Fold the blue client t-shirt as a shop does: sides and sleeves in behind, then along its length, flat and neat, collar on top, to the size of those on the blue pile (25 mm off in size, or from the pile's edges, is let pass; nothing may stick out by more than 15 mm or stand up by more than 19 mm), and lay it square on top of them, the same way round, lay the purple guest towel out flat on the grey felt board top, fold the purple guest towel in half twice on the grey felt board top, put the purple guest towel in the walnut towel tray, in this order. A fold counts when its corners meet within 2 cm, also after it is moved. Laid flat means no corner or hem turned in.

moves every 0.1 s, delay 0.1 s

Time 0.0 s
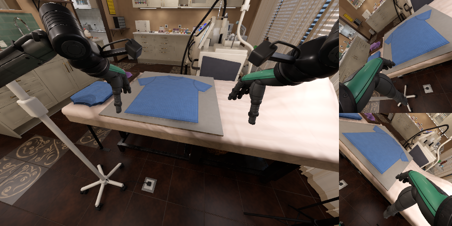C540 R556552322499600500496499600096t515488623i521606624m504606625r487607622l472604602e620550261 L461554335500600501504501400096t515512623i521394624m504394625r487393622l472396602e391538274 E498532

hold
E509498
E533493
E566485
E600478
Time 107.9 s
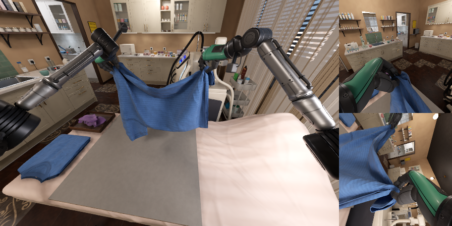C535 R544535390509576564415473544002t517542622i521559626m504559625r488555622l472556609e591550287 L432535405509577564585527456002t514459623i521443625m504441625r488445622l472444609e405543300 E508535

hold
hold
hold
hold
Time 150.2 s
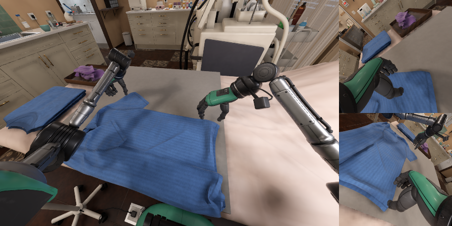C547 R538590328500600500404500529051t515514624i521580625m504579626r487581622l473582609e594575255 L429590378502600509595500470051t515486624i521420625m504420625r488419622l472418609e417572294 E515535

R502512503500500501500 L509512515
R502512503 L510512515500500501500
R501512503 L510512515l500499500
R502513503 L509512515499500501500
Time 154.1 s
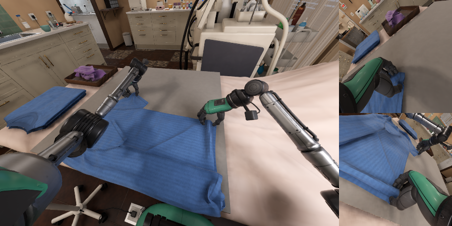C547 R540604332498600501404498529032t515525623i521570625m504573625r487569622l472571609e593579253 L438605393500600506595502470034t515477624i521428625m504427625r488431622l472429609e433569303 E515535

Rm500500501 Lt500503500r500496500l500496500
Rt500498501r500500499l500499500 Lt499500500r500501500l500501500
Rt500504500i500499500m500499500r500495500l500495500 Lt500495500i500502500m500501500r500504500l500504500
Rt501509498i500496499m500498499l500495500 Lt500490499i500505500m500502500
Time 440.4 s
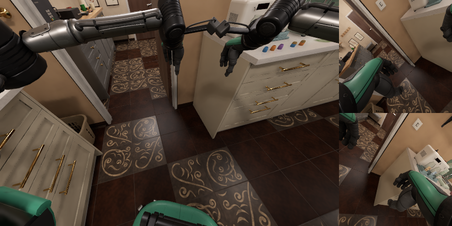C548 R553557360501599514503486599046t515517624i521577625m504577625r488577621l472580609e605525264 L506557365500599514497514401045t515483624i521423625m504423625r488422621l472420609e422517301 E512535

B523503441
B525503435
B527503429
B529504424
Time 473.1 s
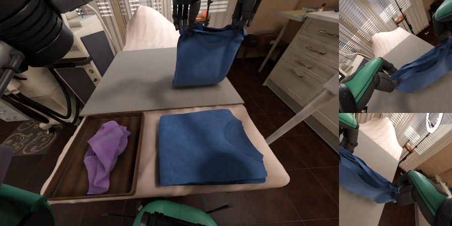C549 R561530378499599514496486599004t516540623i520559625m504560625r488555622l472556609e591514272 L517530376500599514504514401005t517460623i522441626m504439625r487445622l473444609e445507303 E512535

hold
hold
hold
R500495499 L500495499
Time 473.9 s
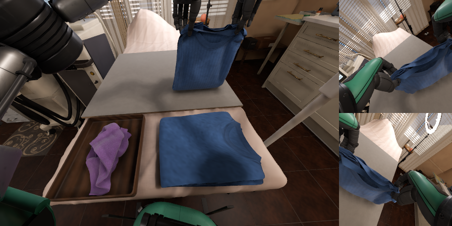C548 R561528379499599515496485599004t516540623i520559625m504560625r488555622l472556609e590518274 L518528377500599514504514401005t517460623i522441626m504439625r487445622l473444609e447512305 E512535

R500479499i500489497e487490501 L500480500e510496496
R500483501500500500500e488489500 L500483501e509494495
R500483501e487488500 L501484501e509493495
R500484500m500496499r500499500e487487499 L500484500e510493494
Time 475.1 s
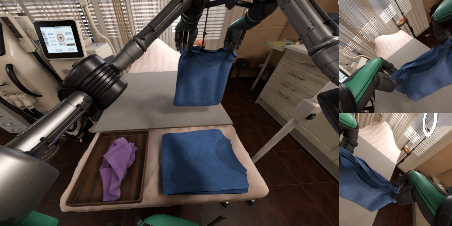C542 R563536388499599513496487599004t516540623i522559626m504559625r488554622l473555609e579531284 L520536387500599514504514401005t517460623i522441626m504439625r487445622l473444609e460531310 E512535

hold
hold
hold
hold
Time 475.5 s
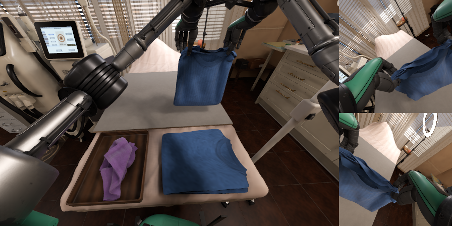C542 R563535388500599514496486599004t516540623i522559626m504559625r488553622l473555609e579531285 L520535387500599514504514401005t517460623i522441626m504439625r487445622l473444609e460531311 E512535

hold
hold
hold
hold
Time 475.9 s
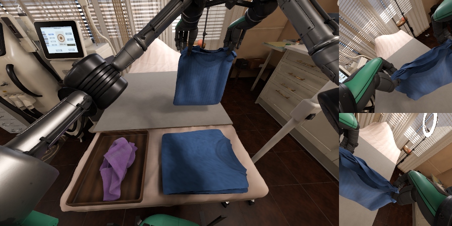C542 R563535388500599514496486599004t516540623i522559626m504559625r488553622l473555609e579531285 L520535387500599514504514401005t517460623i522441626m504439625r487445622l473444609e460531311 E512535

R500499499
hold
hold
hold
hold
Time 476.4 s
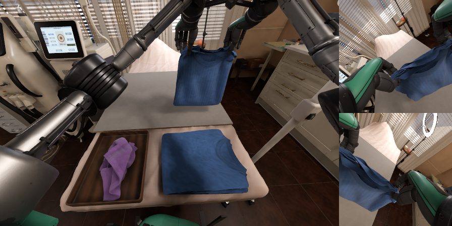C542 R563535388500599514496486599004t516540623i522559626m504559625r488553622l473555609e579531285 L520535387500599514504514401005t517460623i522441626m504439625r487445622l473444609e460531310 E512535

hold
hold
L500499499
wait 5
R498499495499502500500 L497499497499501500500i499510497
R496499490498504500500t500513496 L495500495499503501500t500488496
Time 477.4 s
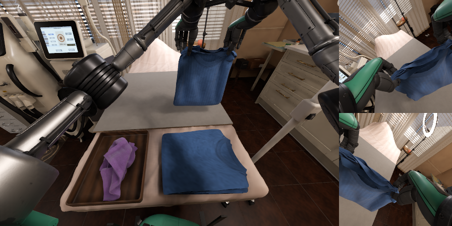C542 R563535388500599513496487599004t516540623i522559626m504559625r488553622l473555609e579531285 L520535386500599514504514401005t517460623i522441626m504439625r487445622l473444609e460531310 E512535

R492500483497506501500i499490497m500497499 L491500492498506501500t500489496
R489500478496508501500 L489500490497508500500
R487500474495510501500m500496499r500499500l500499500 L487500487496510500500
R485501471494511501500i499489496 L486501486496511501500
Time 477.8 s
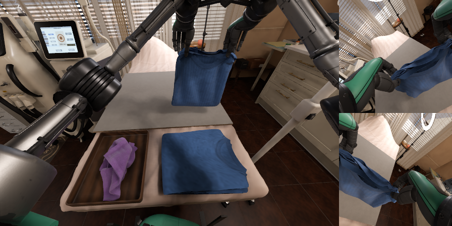C542 R560535381500600509506491599004t516540624i522559626m504559625r488553622l473555609e582534284 L516535383500599511495511401005t517461623i521441626m504440625r487445622l473444609e455533311 E512535

R484500470493511501500 L485501485496511501500
R483501469493510501500r500499500l500499500 L486500485495511500500
R483500469493510501500m500496498 L486501485495510500500
R483501470493511501500 L487501485496510501500
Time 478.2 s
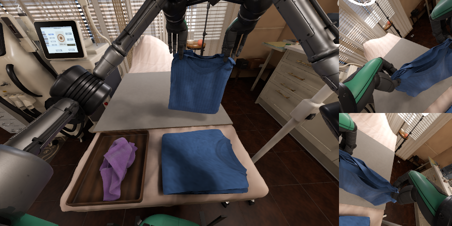C542 R553536368499600500521500598004t516540624i522558626m504559625r487552622l473554609e584536283 L511536377501600505479505402005t517461623i521441626m504440625r487445622l473444609e447537312 E512535

R482500470493510501500 L488501485496510501500
R482501470493510502500e500497500 L488500485496510501500
R483501471492510504500e503491499 L488501485496511502500i499509497
R484501471491511505500e505485498 L488501485496511502500
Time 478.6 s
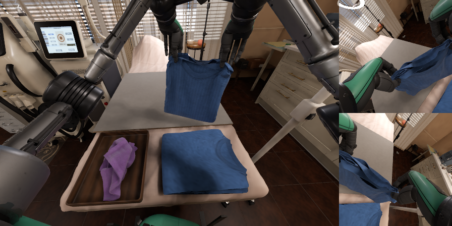C542 R546537355496600492535509593004t515539624i522558626m504559625r487552622l473553609e583537283 L505537370499600500465500406005t518461623i521441626m504440625r487446622l473444609e441540312 E512535

R483500471491511505500e508479496 L489501485496511502500
R482501471491511506500e510474494 L488501485496511502500
R482501471491511506500e511474492 L489501485496511502500
R482501471492510506500e508476493 L489500485497510502500
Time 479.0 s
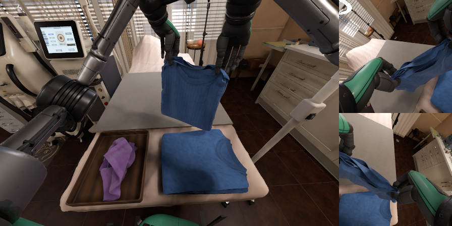C542 R538538343486597481548523585004t515539624i522558626m504558625r487552622l473553609e587530281 L500538364496600495451493413005t518461623i521441626m504440625r487446622l473444609e436542311 E512535

R482501471492510506500e505480494 L490501485497510502500e486498498
R482500472491510506500e503482495 L490500485496511502500e482492497
R482501472491511506500e501484496 L490501485496511502500e482491497
R481501472491511506500e501485495 L491500485497511502500e483492496
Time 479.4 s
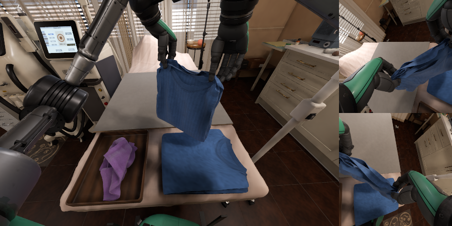C542 R530538331475593473557537573004t514539624i522558626m504558625r487552622l473553609e589521279 L496538358492599491438488422005t518461623i521441626m504440625r487446622l473444609e430541310 E512535

R481500472491511506500e501484495 L493500485496511502500e486491496
R481500473491511506500e502482494 L494500485496511502500e488489497
R482501474493511507500e505483491 L495501485497511503500e489490497
R483501476494511508500e508484489 L495501486498512503500e490491497
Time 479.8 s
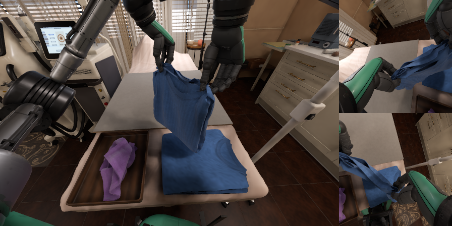C542 R522539320463587467564550558004t514539624i522557626m504558625r487552622l473553609e590515276 L493539352487598488427482434005t518461623i521441626m504441625r487446622l473444609e424538309 E512535

R484500476495511509500e509487489 L497499486498512503500e494493498
R484500476495512510500e508495492 L497500486498511504500e495493498
R484500477495512510500e508502495 L498500486498512504500e495491498
R484500478495511509500e507504497 L497500487497512503500e495492498
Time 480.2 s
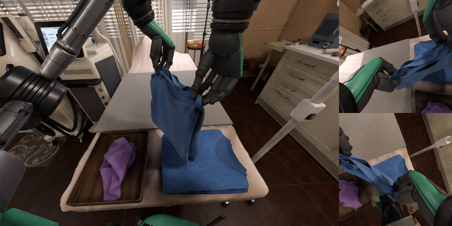C542 R514539310446579469566562543004t514539624i522557626m504558625r487552622l473553609e594510272 L491539346479597489418477447005t518461623i521441626m504441625r487446622l473444609e421535308 E512535

R484501478495511509500 L497499487497512503500e496493498
R483501478495511509500 L498500487498511504500e496492498
R484501479495511509500 L500500486498511504500e499492499
R485501480495511509500 L500500487498511503500e499493499
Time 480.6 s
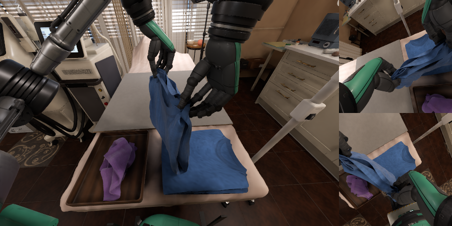C542 R507540301432569474563572528004t514539624i522557625m504558625r487552622l473553609e597512271 L490539340473596490412471463005t518461623i521441626m504441625r487446622l473444609e419531307 E512535

R486500482496510508500 L501498489498511503500e500491499
R487500484497509507500 L500500490498509503500e501493500
R490500488497507506500 L501499492499507502500e501497500
R494500492498505504500 L501500495499505501500
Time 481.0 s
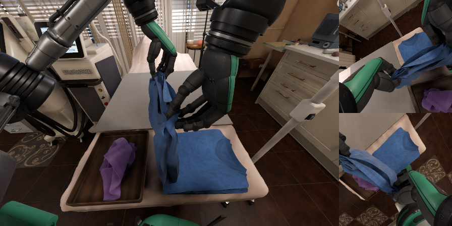C542 R501540294422560481558580516004t514539624i522557625m504558625r487552622l473553609e599513270 L490539336467594492409466476005t518461623i521441626m504441625r487446622l473444609e419528306 E512535

R497500496 L501499497
hold
hold
hold
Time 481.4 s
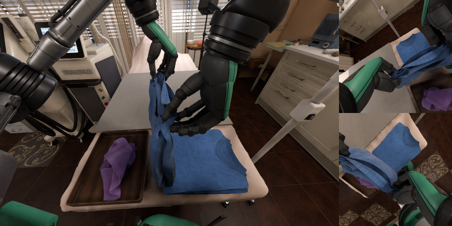C542 R499540293420558483556582513004t514539624i522557625m504558625r487552622l473553609e600514269 L490539335466594492408466480005t518461623i521441626m504441625r487446622l473444609e419528307 E512535

hold
L499500500
R499499500 L498500500 B500500499
R498499501 L497499500 B499500497
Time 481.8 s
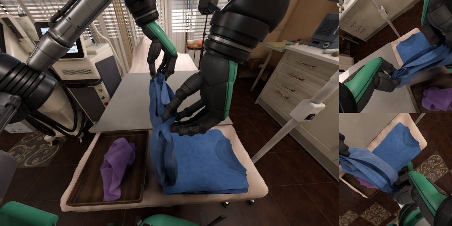C542 R499540293420558483556582513004t514539624i522557625m504558625r487552622l473553609e600514269 L490539335466594492408466480005t518461623i521441626m504441625r487446622l473444609e419528307 E512535

R497499501500499500500 L496499501500499500500 B499500495
R497500501 L495499501 B499500494
R496500501500498500500 L494499501500499500500 B499499493
R495500502500498500500 L492500501500498500500 B498499491
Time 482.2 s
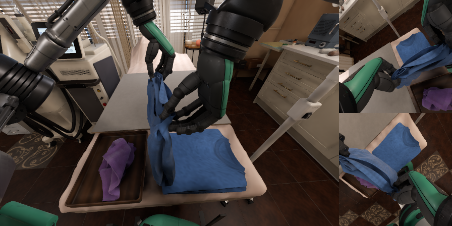C542 R498540293420558482556582513004t514539624i522557625m504558625r487552622l473553609e599514270 L488539336467594492409466479005t518461623i521441626m504441625r487446622l473444609e418528306 E512535

R494499502500498500500 L491500501 B497499489
R493499502500498500500 L490499501500497500500 B497500488
R492500502500497500500 L488499501500497500500 B497499487
R491500503500497501500 L487499501500497500500 B497499485
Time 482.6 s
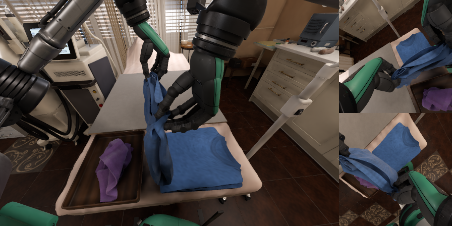C542 R496540294421558479556582515004t514539624i522557625m504558625r487552622l473553609e596514273 L484539336467594491409466475005t518461623i521441626m504441625r487446622l473444609e415529305 E512535

R491500504500497501500 L486500502500497500500 B497499484
R491499504500497500500 L486499502500497501500 B496499483
R489499503500496500500 L484499502500496501500 B496499482
R488499503500496500500 L483499501500496500500 B496499480
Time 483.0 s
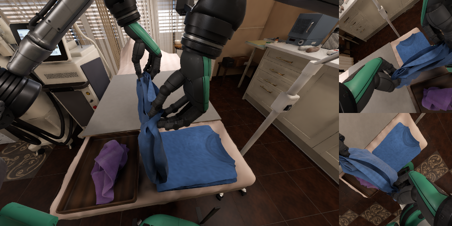C542 R492540296422557475555582518004t514539624i522557625m504558625r487552622l473553609e592514275 L478539337467594489411465471005t518461623i521441626m504441625r487446622l473444609e410530303 E512535

R488499503500496500500 L482499500500496500500 B496499479
R487500504500496500500 L481500501500496500500 B495499478
R487500503500496500500 L481500501500495500500 B495499478
R486499503500495500500 L480499500500495500500 B495499477
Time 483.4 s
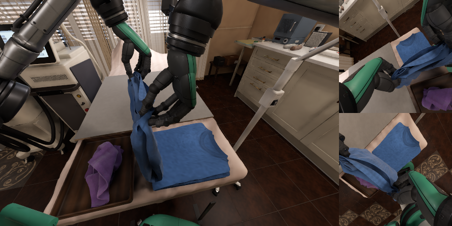C542 R487540297424557470554582521004t514539624i522557625m504558625r487552622l473553609e587514278 L471539337468594487413465466005t518461623i521441626m504441625r487446622l473444609e405530300 E512535

R486499503500495500500 L479499500500496500500 B495499476
R486500503500495501500 L479499500500496500500 B495499476
R485500503500495501500 L479499499500495500500e485498488 B494498475
R485499503501495500500 L478499499500495500500 B494498475
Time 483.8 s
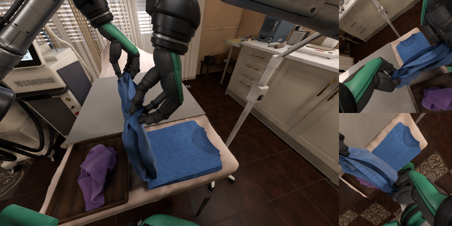C542 R481540298426557465552582525004t514539624i522557625m504558625r487552622l473553609e581514281 L462539338469594485415466460005t518461623i521441626m504441625r487446622l473444609e400531296 E512535

R485499502501495500500 L478499498500495500500 B494499474
R485499501500496500500 L478499497500495500500 B495499474
R484500502500496500500 L477500498500495501500 B495499474
R484500502500495500500e484497503 L478500498500495501500 B495498475
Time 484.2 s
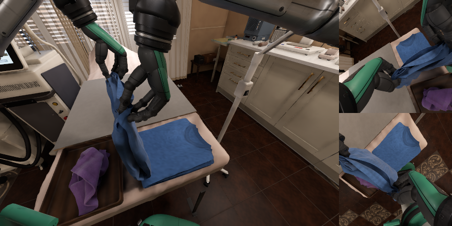C542 R474540299429558460550582528004t514539624i522557625m504558625r487552622l473553609e574514284 L453539337470594483418466454005t518461623i521441626m504441625r487446622l473444609e394531290 E512535

R485499502500495500500e483497503 L479499497500495500500 B494499475
R485499501500495500500e482497503 L479499496500495500500 B494499475
R485499500500495501500 L478498496500495500500 B494499475
R484500499500495501500 L478499496500495500500 B495498475
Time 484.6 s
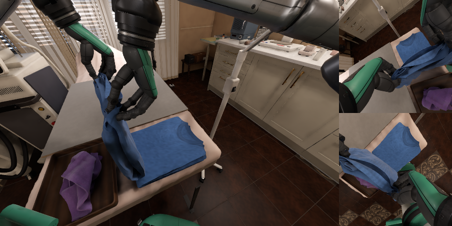C542 R468540300432558454548582532004t514539624i522557625m504558625r487552622l473553609e566513285 L444539336471594481422466448005t518461623i521441626m504441625r487446622l473444609e389532285 E512535

R485501500500495500500 L480501496499495500500 B495498475
R486499501500496500500 L481500496499495500500 B495499476
R487499500500496500500 L481499495500495500500 B495499477
R486499499501496500500 L481499494500496500500 B495499478
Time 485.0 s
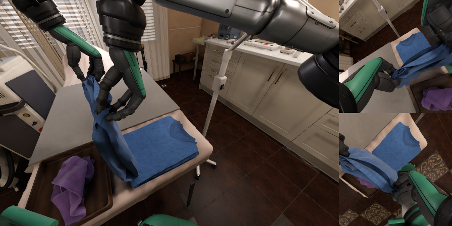C542 R462540300435557450545582535004t514539624i522557625m504558625r487552622l473553609e559513286 L435540334473594478426465442005t518461623i521441626m504441625r487446622l473444609e384532279 E512535

R486499498501496500500 L482499494500496500500 B495499479
R488499499500496500500 L484499495500496500500 B496499480
R489500499500496500500 L485499495500496500500 B496499481
R490500499500496501500 L486500496500497501500 B496499482
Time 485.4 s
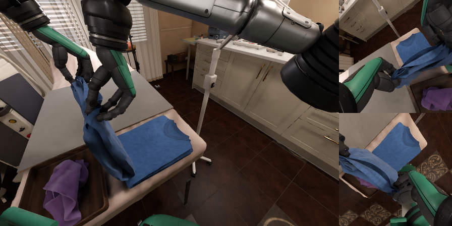C542 R457540299439558446543582538004t514539624i522557625m504558625r487552622l473553609e553513287 L428539332475594477430466438005t518461623i521441626m504441625r487446622l473444609e381532274 E512535

R490500499500497501500 L486500496500497501500 B496499483
R490499498500497500500 L487499495500497500500 B497499484
R491499498500497500500 L488499495500497500500 B497499486
R493499499500498500500 L490499496500497500500 B497499487
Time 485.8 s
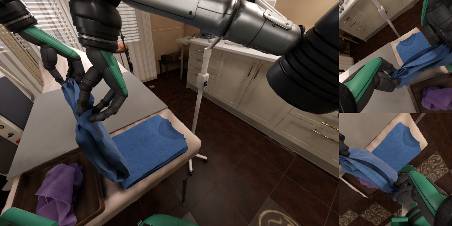C542 R452540299441557443541582540004t514539624i522557625m504558625r487552622l473553609e548513286 L422539330475594476433465435005t518461623i521441626m504441625r487446622l473444609e379532269 E512535

R494500499500498500500 L491499496 B498499488
R494499499500498500500 L493499496500498500500 B498500490
R495499499 L494500497 B498500492
R496500499500499500500 L494500498500499500500 B498500493
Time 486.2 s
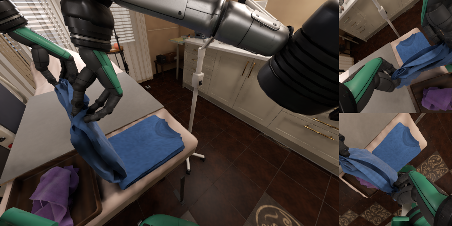C542 R450540298443557441540582541004t514539624i522557625m504558625r487552622l473553609e544513285 L419539328476594475435465432005t518461623i521441626m504441625r487446622l473444609e378532266 E512535

R497500499500499500500 L495499498500499500500 B499499494
R498500499500499500500 L498499499 B499500496
L499499499
hold
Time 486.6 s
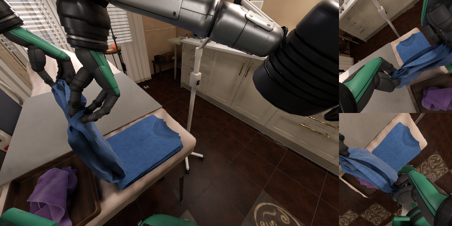C542 R449540298444557441539582542004t514539624i522557625m504558625r487552622l473553609e543513285 L417539328476594475436465432005t518461623i521441626m504441625r487446622l473444609e377532265 E512535

R499499500
hold
hold
hold
hold
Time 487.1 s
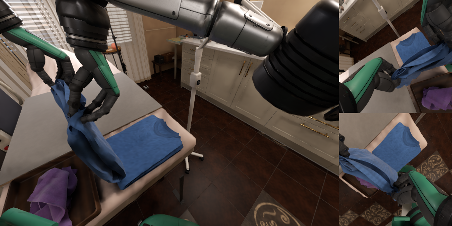C542 R449540298444558441539582542004t514539624i522557625m504558625r487552622l473553609e543513285 L417539327476594475436465432005t518461623i521441626m504441625r487446622l473444609e377531265 E512535

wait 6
R498500496500501500500 L500500498500501500500
R496500492499503501500e502495499 L501500496500503500500
R494501487499505501500e506490497 L501501495499505501500
R493502484499507501500e507487496 L502503494499507501500
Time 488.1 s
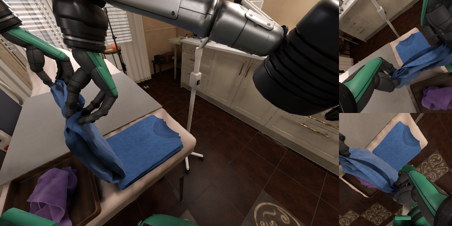C542 R448540297442557441540582541004t514539624i522557625m504558625r487552622l473553609e543512285 L417539327476594475435465433005t518461623i521441626m504441625r487446622l473444609e377531264 E512535

R494504483498509502500e509488497 L503505494499509501500
R496507485497510502500e512497500 L504508495499510501500
R502512493498507501500 L507513499498508502500
R508517502500503500500 L510517504498504503500
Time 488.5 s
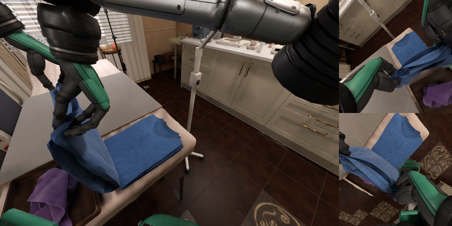C542 R445542291434554447542584534004t513539624i522557625m504558625r487552622l473553609e547509284 L418542325471593477428463442005t518461623i521441626m504441625r487446622l473444609e377532263 E512535

R512521508501501499500 L513520509498502503500
R514520511 L515520511498501503500
R516519511501500499500 L516519512498500503500
R517517511501500499500 L517518512498500502500
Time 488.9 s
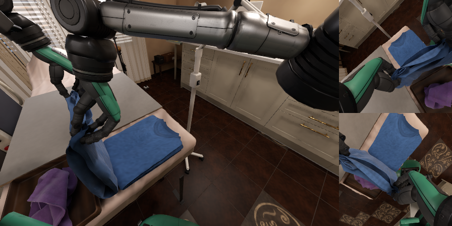C542 R449550293433555450544584533004t513539624i522557625m504558625r487552622l473553609e552512285 L423550328467591475427458446005t518461623i521441626m504441625r487446622l473444609e378533267 E512535

R517517512501500499500 L517517512499500502500
R517517512501500499500 L517517513499500502500
R518517513501500498500 L518517513499500502500
R518517512 L518517513499500502500
